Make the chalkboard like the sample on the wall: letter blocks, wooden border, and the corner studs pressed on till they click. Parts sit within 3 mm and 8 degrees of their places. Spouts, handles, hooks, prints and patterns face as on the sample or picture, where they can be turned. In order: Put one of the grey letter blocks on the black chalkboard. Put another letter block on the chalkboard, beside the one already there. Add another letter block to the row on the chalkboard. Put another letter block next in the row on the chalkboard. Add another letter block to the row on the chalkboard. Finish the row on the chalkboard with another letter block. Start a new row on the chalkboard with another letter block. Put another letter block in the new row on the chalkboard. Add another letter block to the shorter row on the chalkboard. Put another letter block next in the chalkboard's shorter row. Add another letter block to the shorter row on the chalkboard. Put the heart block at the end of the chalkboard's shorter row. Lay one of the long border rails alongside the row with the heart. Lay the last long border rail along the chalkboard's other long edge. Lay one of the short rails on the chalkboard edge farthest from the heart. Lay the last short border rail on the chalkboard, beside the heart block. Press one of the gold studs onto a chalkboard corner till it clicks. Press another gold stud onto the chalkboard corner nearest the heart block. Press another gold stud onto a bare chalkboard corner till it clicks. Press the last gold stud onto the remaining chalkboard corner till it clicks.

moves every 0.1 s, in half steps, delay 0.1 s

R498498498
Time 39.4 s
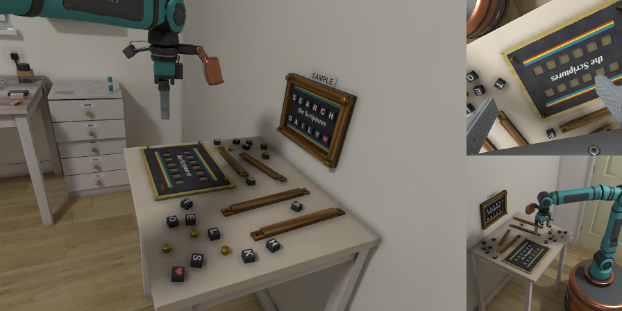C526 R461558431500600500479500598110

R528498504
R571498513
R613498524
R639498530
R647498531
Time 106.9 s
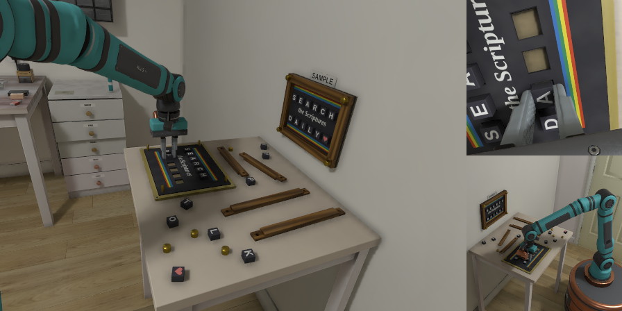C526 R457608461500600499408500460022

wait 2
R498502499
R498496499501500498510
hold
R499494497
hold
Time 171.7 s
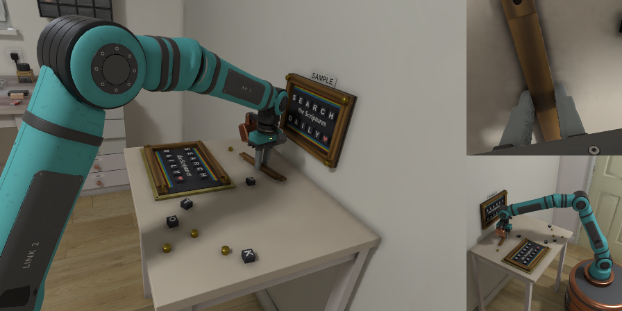C526 R536610462500600500422500438024

R497450495500498500500
R482432484500484500500
R462432470500470500500
R443448456500458500500
R432466447500452500500
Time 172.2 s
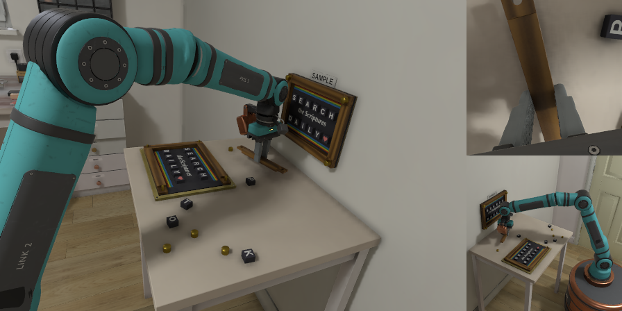C526 R533602459500600500427500431024

R427482440500450500500
R423492439500448500500
R422496436500450500500
R421496437500450500500
R422496438500450500500
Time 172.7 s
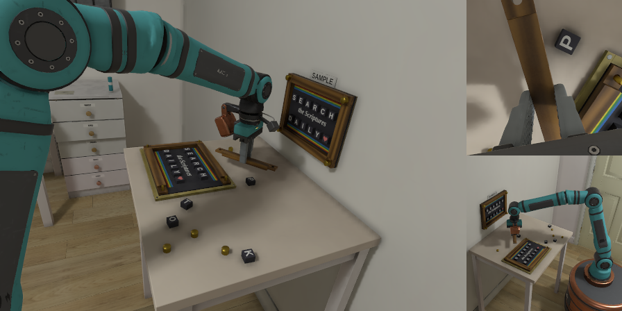C526 R519599448500600500454500411024

R422496437500450500500
R422496438500450500500
R421496437500450500500
R423496438500450500500
R423498438498448500500
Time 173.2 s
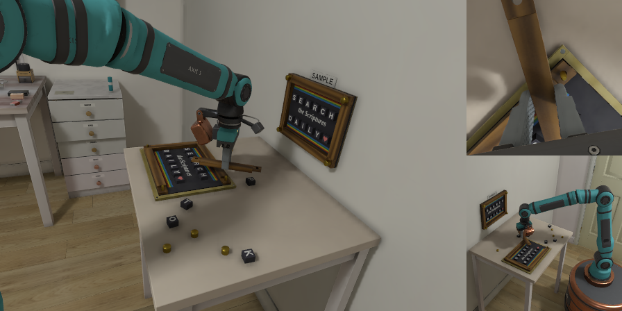C526 R504599436501600501487501401024

R423498437498450502500
R424498438498450502500
R428498443500450502500
R437500449500450500500
R454504463500456500500
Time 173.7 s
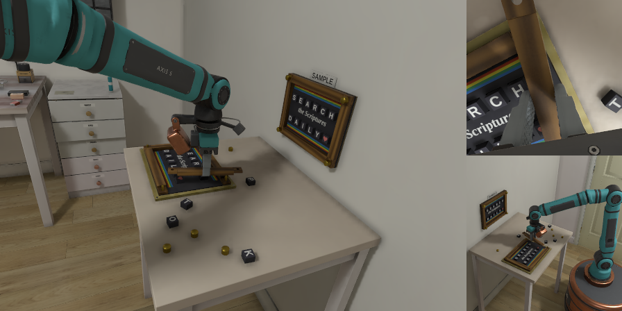C526 R489599425500600500521500402024

R469508474500464500500
R483508486500476500500
hold
hold
hold
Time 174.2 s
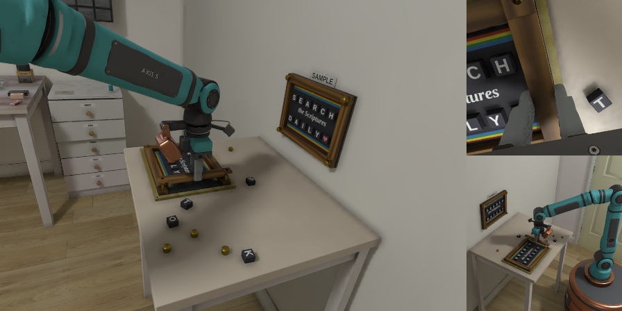C526 R484601421500600500540500408024

hold
R499506497
R498516499
R498526499
R498530499
R499530497
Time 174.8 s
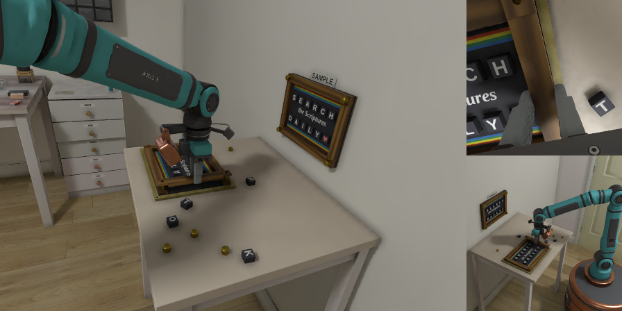C526 R484603421500600500540500408024

R499528497
R499522497
hold
hold
hold
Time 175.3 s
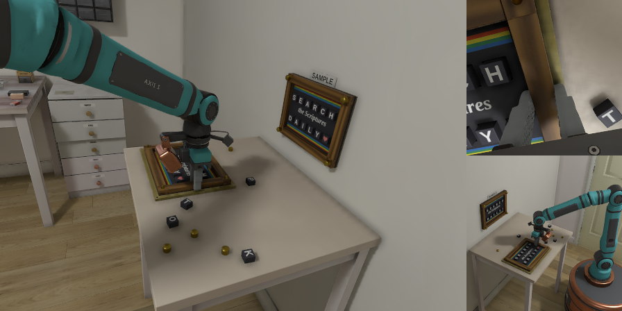C526 R484608421500600500540500408024

R499498497
R499496497500500500510
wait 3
R499494497
R499476497
R501458492
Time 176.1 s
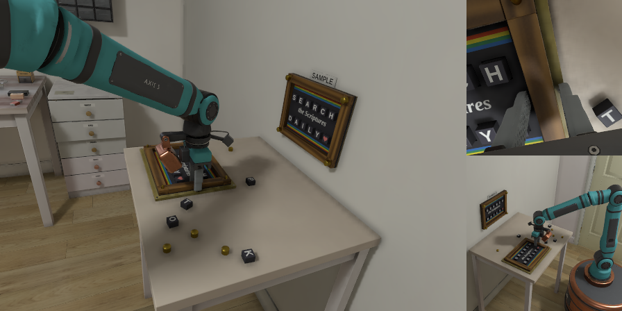C526 R484608421500600500540500408034

R512452468500504500500
R523460438500508500494
R536472407500512500500
R544482384500514500500
R550488371500516500500
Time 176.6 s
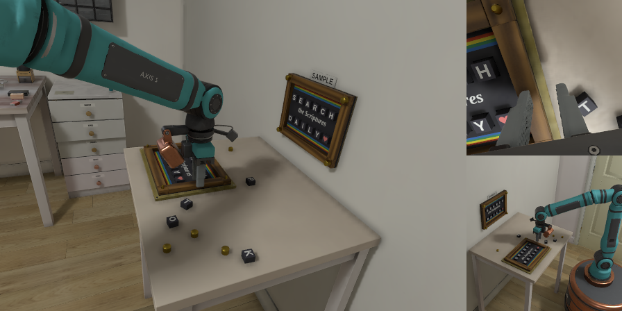C526 R487601414500600500537500407028

R550494367498516499500
R552496366498516499500
R551498365498514499500
R552498365498514499500
R551500367499514498500
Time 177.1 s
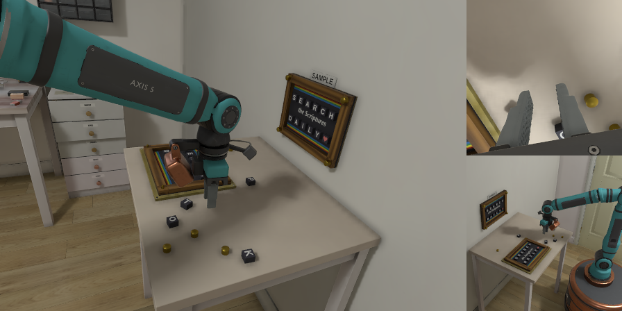C526 R497600389500600500528500404028

R548504376499516498500
R542512391499516498500
R531524419500514500500
R521532447500510500500
R509528473
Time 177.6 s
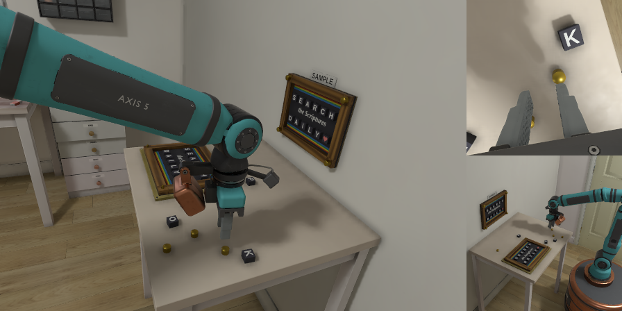C526 R506602367500600501518501402028

R504518489498504500500
hold
hold
hold
hold
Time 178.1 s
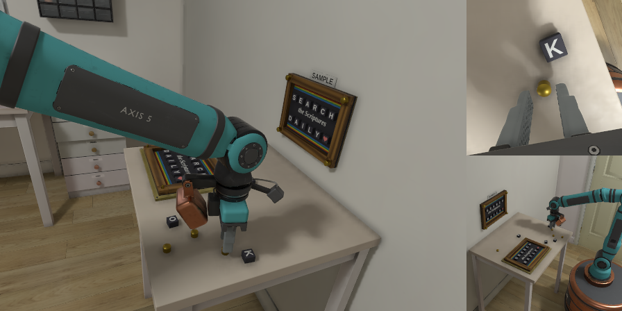C526 R508606363500600500515500401028

R498514500
R496530499
R496534499
R498526500
hold
hold
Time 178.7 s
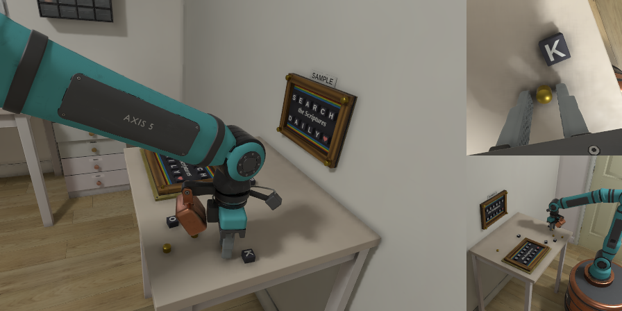C526 R507610364500600500515500401028

hold
R498498498500500498472
hold
hold
hold
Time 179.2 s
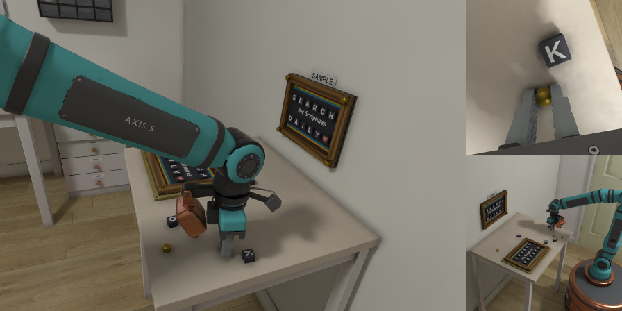C526 R508611363500600500515500401016

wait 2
R498472500
R499450508
R499430536
R497430570
R496446607
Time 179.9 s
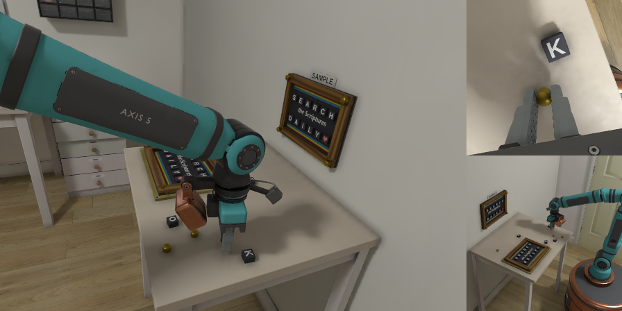C526 R508605365501600500515500401016

R494466633
R494482647
R493492653
R495496655
R493498655
